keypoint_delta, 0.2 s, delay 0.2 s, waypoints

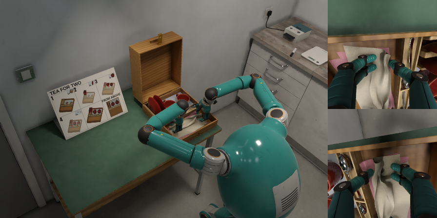R 297 1402 1374, -13 97 21, 51 24 -82, 35, tips 0 -27 146, 12 25 147, -12 25 147. L 128 1405 1272, -13 97 21, -50 -25 83, 25, tips 0 22 146, 12 -20 147, -12 -20 146. Base. Camera 1446, 4 70 71, 100 -5 0

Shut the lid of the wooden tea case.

R494498509498499502502501494t500500499i500501500m500501500 L497500504500499504504501496t500501500i500500500m500499500 B500500500
